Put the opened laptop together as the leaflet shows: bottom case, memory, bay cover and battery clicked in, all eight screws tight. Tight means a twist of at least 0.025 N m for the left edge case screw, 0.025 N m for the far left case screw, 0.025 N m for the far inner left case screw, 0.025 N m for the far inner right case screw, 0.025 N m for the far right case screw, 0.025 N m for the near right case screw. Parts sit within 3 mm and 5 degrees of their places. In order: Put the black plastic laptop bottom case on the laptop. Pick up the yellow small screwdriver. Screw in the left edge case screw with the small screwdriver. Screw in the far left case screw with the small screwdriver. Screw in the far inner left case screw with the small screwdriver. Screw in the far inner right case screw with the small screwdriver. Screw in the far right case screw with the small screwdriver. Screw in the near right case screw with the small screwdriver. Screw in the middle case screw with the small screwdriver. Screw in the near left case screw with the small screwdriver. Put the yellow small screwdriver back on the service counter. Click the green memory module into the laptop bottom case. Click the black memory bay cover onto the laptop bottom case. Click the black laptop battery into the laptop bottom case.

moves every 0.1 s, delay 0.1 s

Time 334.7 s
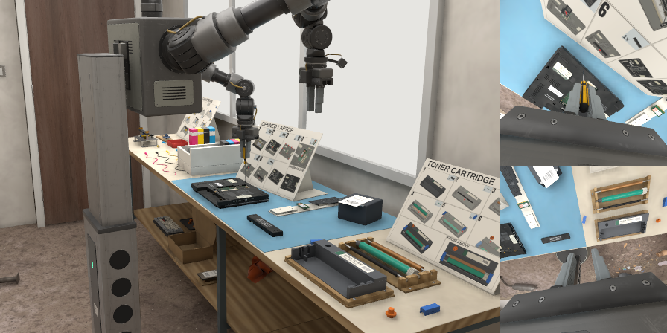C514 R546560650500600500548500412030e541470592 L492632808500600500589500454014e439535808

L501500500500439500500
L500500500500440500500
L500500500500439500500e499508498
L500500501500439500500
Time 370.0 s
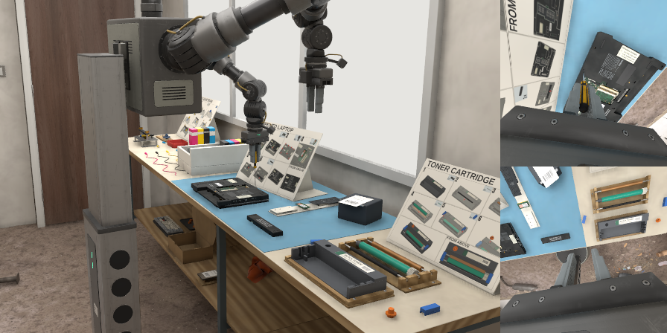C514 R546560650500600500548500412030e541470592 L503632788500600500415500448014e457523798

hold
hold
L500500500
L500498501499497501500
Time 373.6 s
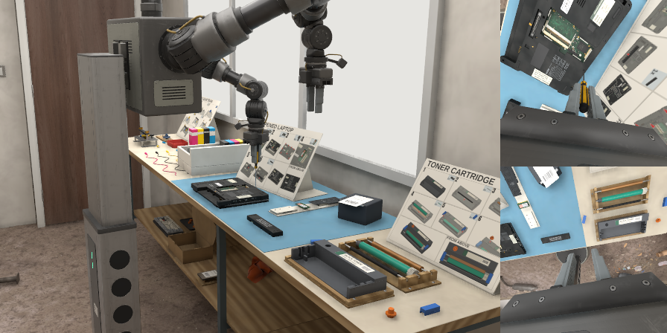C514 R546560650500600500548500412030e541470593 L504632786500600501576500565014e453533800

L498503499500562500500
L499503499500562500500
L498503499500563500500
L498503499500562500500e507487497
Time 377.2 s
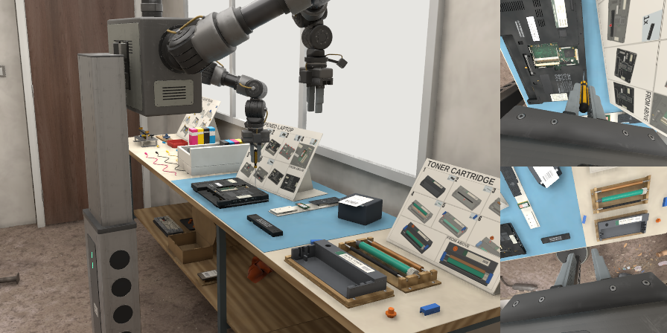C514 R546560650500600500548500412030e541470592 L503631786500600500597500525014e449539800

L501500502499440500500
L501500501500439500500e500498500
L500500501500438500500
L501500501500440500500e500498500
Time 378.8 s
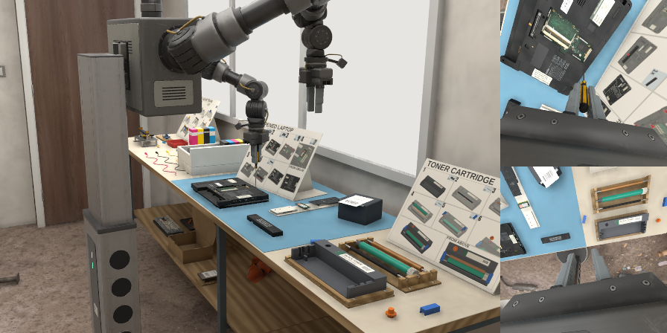C514 R546560650500600500548500412030e541470592 L504632786500600500575500566014e452533800

L498503498500563500500
L498503500499563500500
L498503500499563500500
L498503499500563500500
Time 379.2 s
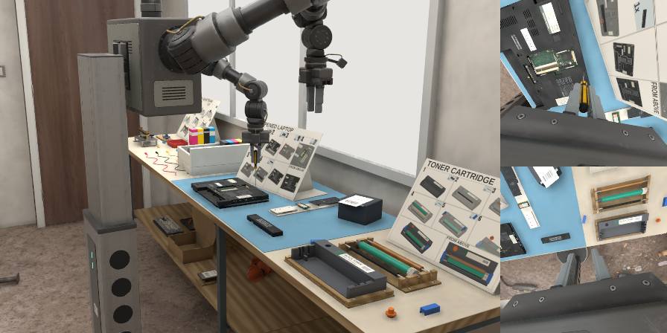C514 R546560650500600500548500412030e541470592 L503632786500600500599500486014e454529799

L498503500500563500500e508485496
L499503500500562501500
L499503500500562501500e504494497
L498503501500563500500e500503501
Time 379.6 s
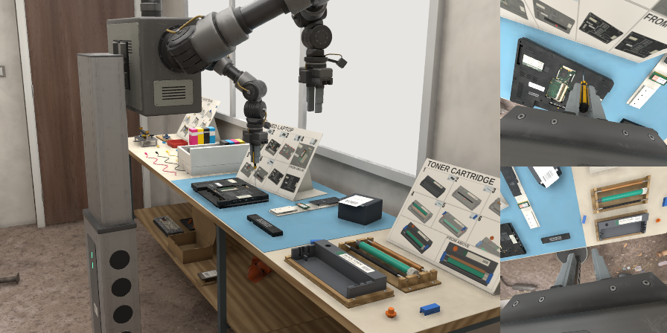C514 R546560650500600500548500412030e541470592 L503632786500600501554501416014e457523798

L498503502499563500500
L499503502499563500500e498500501
L499503501500562500500e498503501
L500503501500563500500e500502500
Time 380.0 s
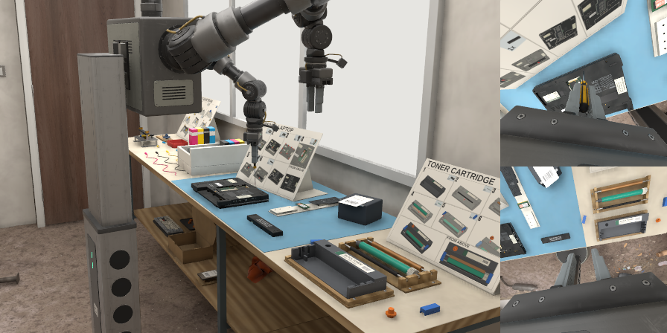C514 R546560650500600500548500412030e541470592 L502632787500600500471501404014e457522798

L501503501500562501500e500503499
L501503501500558501500
L500503502499538500500
L500503501499517500500
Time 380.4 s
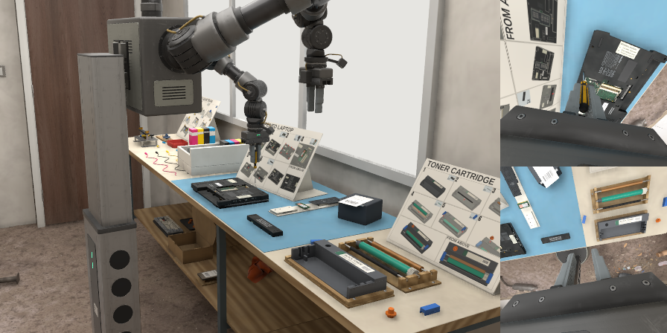C514 R546560650500600500548500412030e541470592 L503632787500600501411500454014e457522798

hold
hold
hold
L500500500
L499498500500497500500
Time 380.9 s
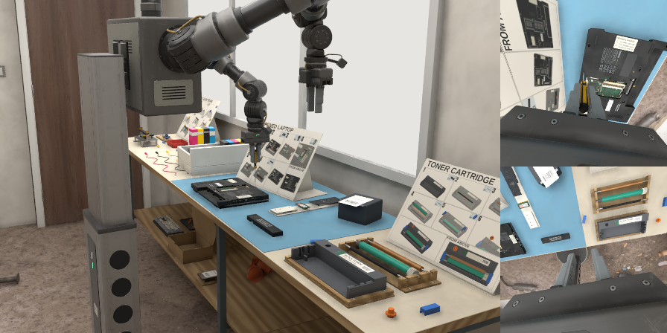C514 R546560650500600500548500412030e541470592 L503632788500600500408500460014e458522798

L499497499500477500500
L499498499500455500500
L499499498500442500500
L498500499500440500500
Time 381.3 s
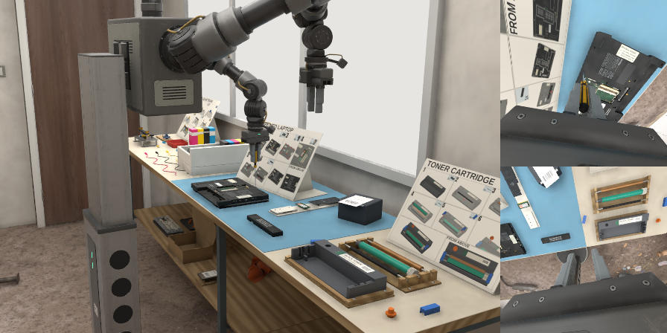C514 R546560650500600500548500412030e541470592 L503631787500600500425500434014e456523799

L499500499500439500500
L500501499500439500500
L500500498500439500500
L500500498500439500500
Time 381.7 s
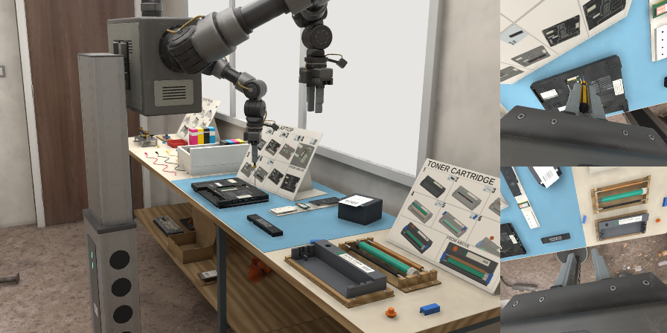C514 R546560650500600500548500412030e541470592 L502631787500600500500500400014e453529800

L501500497501439500500
L500500499500439500500
L501500499500439500500
L502500500500440500500
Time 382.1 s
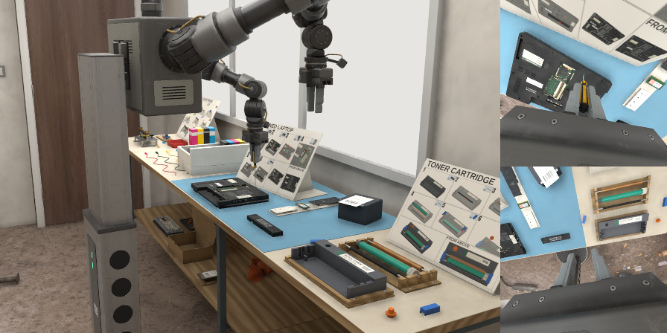C514 R546560650500600500548500412030e541470592 L503631786500600500576500435014e450535801

L502500500500439500500
L502500500500439500500e500506498
L501500500500439500500e502500499
L501500500500439500500
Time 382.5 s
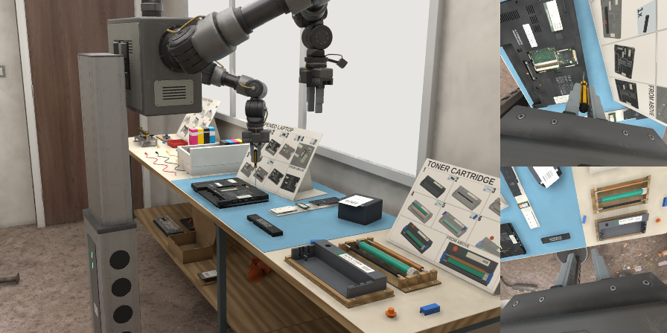C514 R546560650500600500548500412030e541470592 L503631786500600500599500514014e449539800

L501500500500439500500e502500499
L501500501500438500500
L501500502500440500500e502499499
L500501502499440500500e500500500
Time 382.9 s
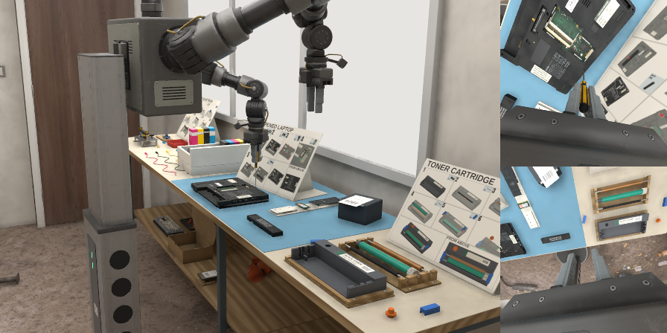C514 R546560650500600500548500412030e541470592 L504631786500600501553499585014e450540800

L501500502500440500500e500498500
L500501501500443500500
L500502501500462500500
L499504500500488500500
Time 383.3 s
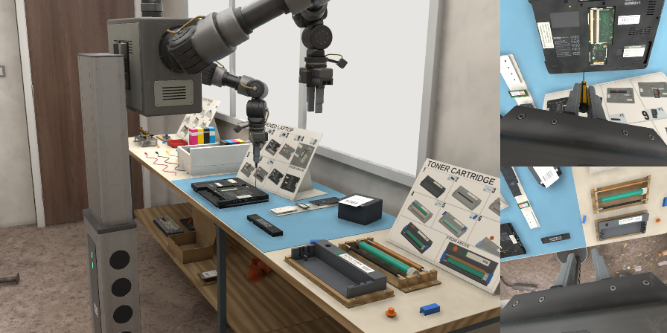C514 R546560650500600500548500412030e541470592 L504632787500600500474500596014e450540799

L500502500500521500500
L500503499500546500500
L500503498500559500500
L500503498500562500500
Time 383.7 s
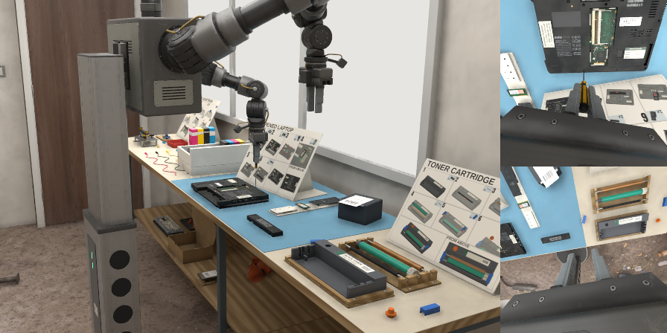C514 R546560650500600500548500412030e541470592 L504632787500600500490500600014e450540799

L499503498500563500500
L499503498500563500500
L499503498500562500500e505487500
L499503500499562500500
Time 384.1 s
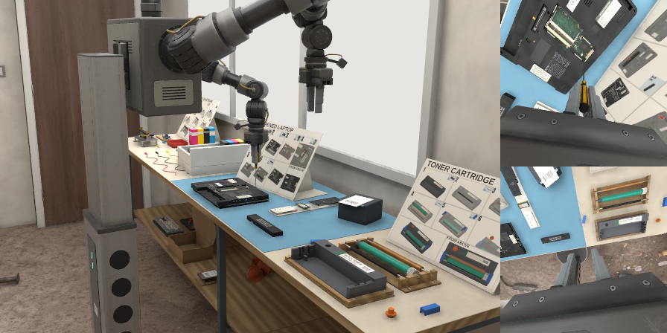C514 R546560650500600500548500412030e541470592 L504632786500600500569500573014e451536800

L499503500499563500500
L498503499500562500500
L499503499500562500500
L498503499500562500500e506486498
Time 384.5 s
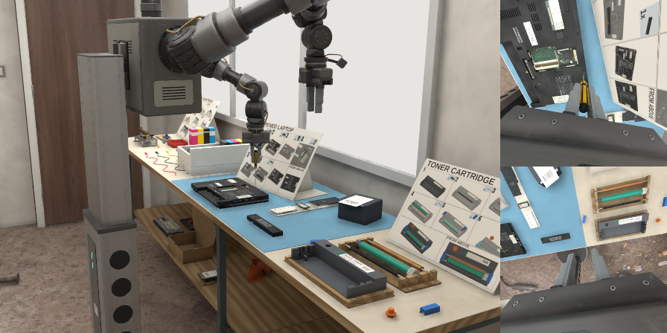C514 R546560650500600500548500412030e541470592 L503632786499600500600501496014e454531799

L498503501499563500500
L498503501499563500500
L499503501499562500500
L499503500500562500500e503492498
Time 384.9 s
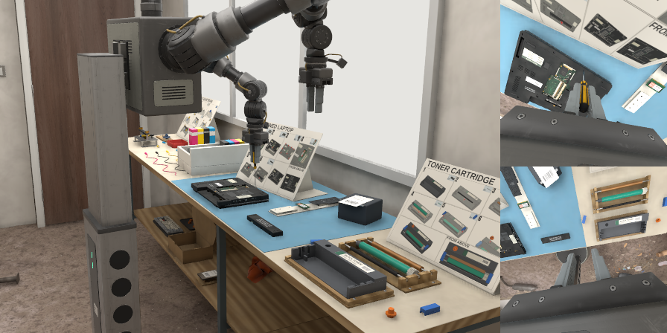C514 R546560650500600500548500412030e541470593 L503632786500600500563500422014e456525799

L499503500500562500500e500499500
L499503502499564500500
L499503502499563500500e500502501
L500503502499563500500e501502500
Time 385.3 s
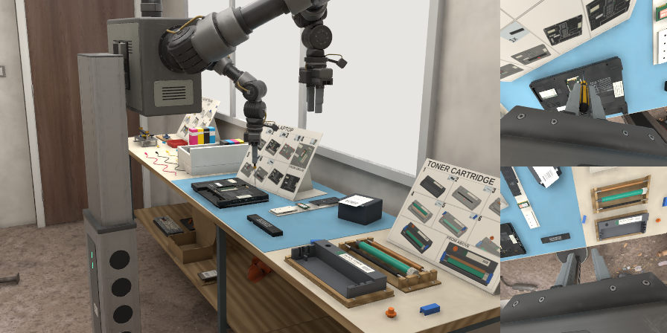C514 R546560650500600500548500412030e541470592 L502632787500600501482501402014e457523798

L500503501500562500500e500503500
L501503500500559501500e499503499
L500503500500539500500
L499503501499518500500
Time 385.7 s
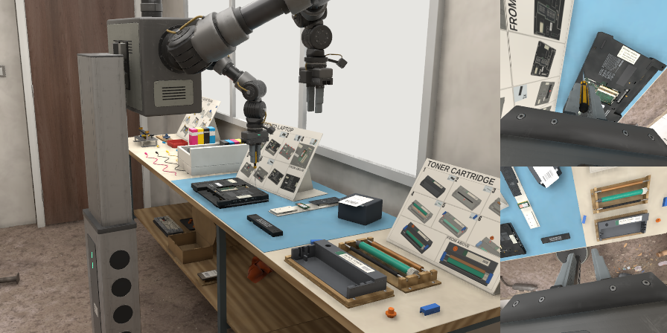C514 R546560650500600500548500412030e541470592 L503632788500600501415500447014e457523798

hold
hold
hold
L499500500
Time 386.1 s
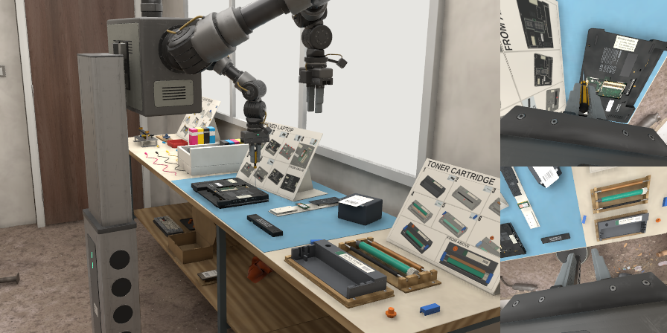C514 R546560650500600500548500412030e541470592 L503632788501600500408500460014e456523799

L500498499500496501500
L500497499500477501500
L499498499500455500500
L498500499500443500500
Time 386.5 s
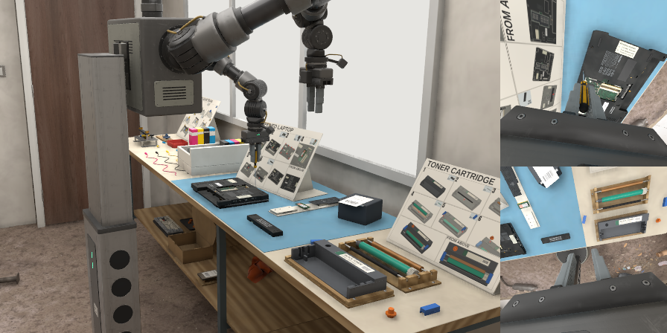C514 R546560650500600500548500412030e541470592 L503631787500600500419500442014e456523799

L499500499500440500500
L499500498500439500500
L500500499500439500500
L501500497501439500500
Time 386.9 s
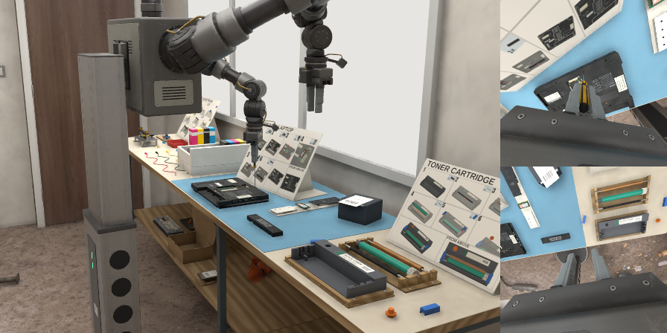C514 R546560650500600500548500412030e541470592 L502631787500600500489500401014e453529801

L500500498500439500500
L500500498500439500500
L501500499500439500500
L501500499500439500500e500509498
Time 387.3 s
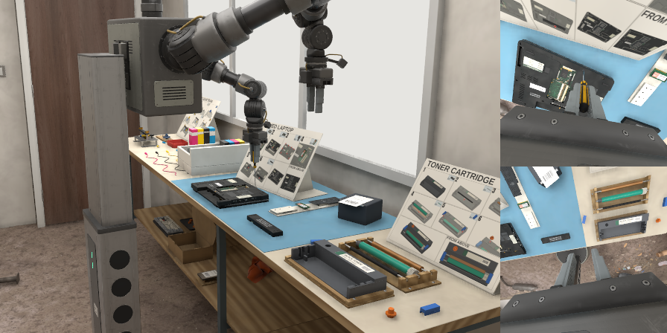C514 R546560650500600500548500412030e541470592 L502631786500600500568500427014e450535801

L501500499500439500500
L502499500500440500500
L501500500500440500500e501505498
L502500501500438500500
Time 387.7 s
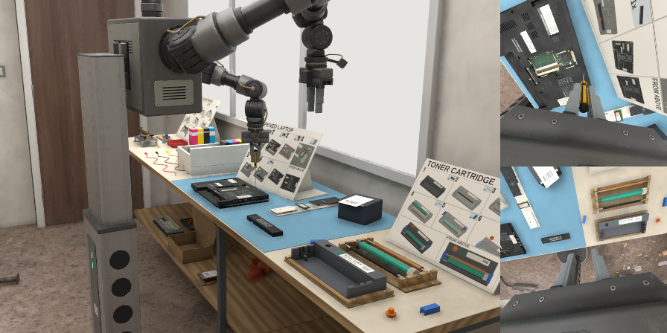C514 R546560650500600500548500412030e541470592 L503631786500600500600500503014e449539800

L502500500500439500500e503500498
L501500500500439500500
L501500501500439500500e503498499
L501501502499438500500
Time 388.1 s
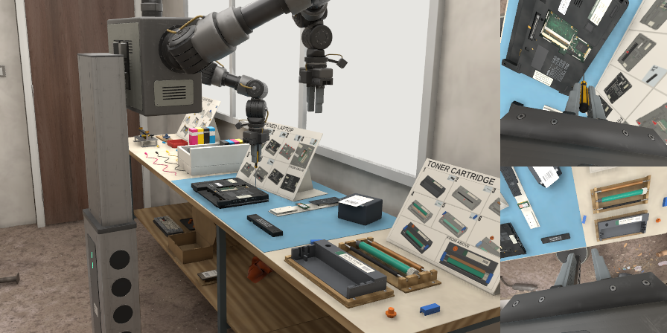C514 R546560650500600500548500412030e541470592 L504631786500600500563500578014e450540800

L501500502500439500500e500498500
L499500502500439500500
L500500501500443500500e499497501
L499503500500463500500
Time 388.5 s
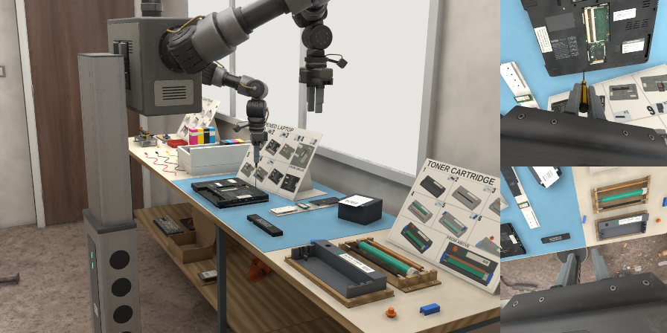C514 R546560650500600500548500412030e541470592 L504632787500600500483500599014e450540799

L501503500500488500500
L500503499500521500500
L500503499500546500500e502490501
L500503498500559500500
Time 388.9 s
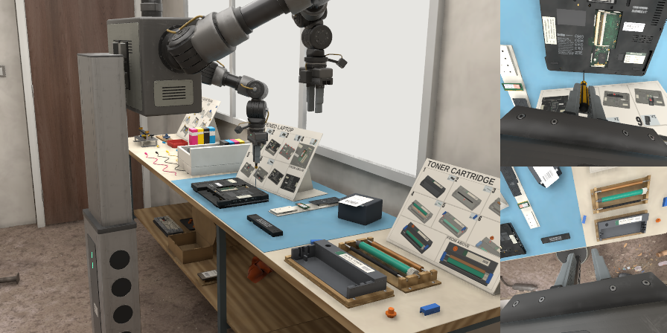C514 R546560650500600500548500412030e541470592 L504632787500600500480500598014e450539799

L499503498500561500500
L499503498500563500500
L499503499499563500500
L500503499499563501500
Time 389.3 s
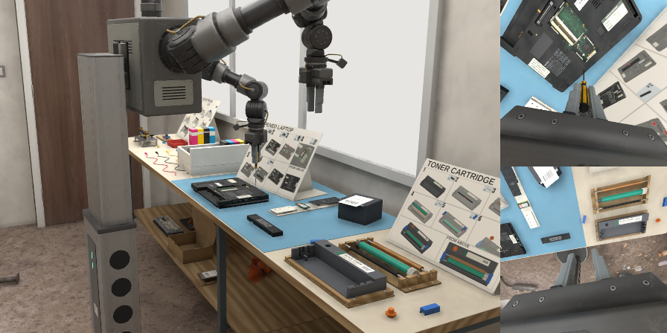C514 R546560650500600500548500412030e541470592 L504632786500600501560499580014e452534800

L498503499500562500500
L498503499500562500500
L498503499500562500500
L498503500499562500500e506485498
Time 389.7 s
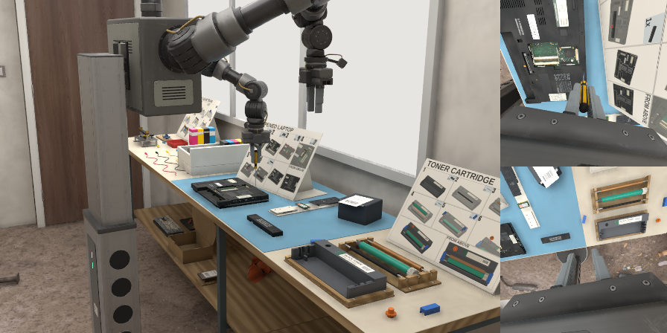C514 R546560650500600500548500412030e541470592 L503632786500600501600500507014e454530799

L498503500499563500500
L498503500500563500500
L498503500500562500500e504492498
L498503500500562500500e503496499
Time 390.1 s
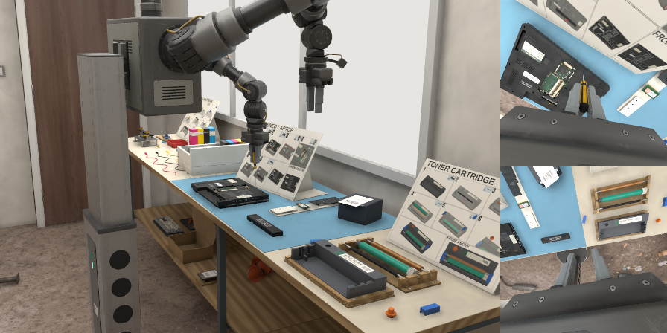C514 R546560650500600500548500412030e541470593 L503632786500600501570500429014e456524798

L500503502499562501500e500500499
L500503502499562501500e499504500
L499503502499562500500e499502501
L499503501500563499500e497501502
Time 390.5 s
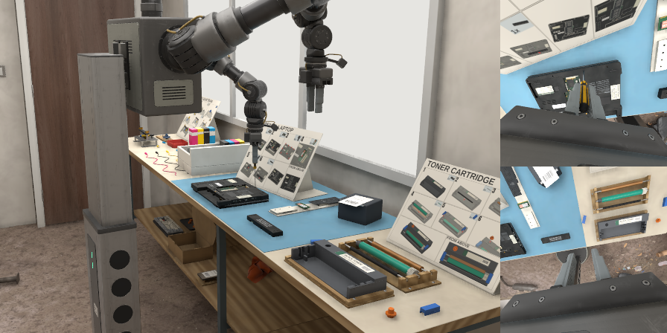C514 R546560650500600500548500412030e541470592 L502632787499600500493500400014e457523798

L500503501500563500500e499501500
L500503501500562500500e500503500
L501503500500559501500e502502498
L500503501499539500500
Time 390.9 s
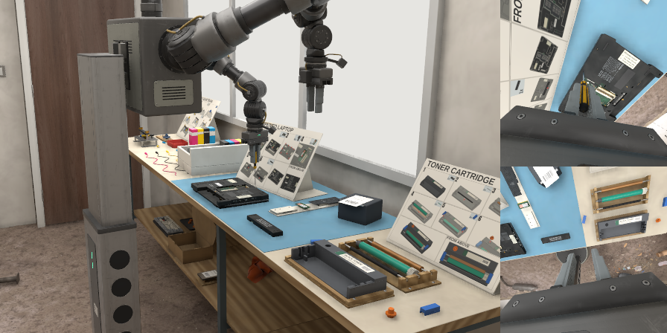C514 R546560650500600500548500412030e541470592 L503632788500600501420500440014e457523798

L500503501499517500500
hold
hold
L499500500
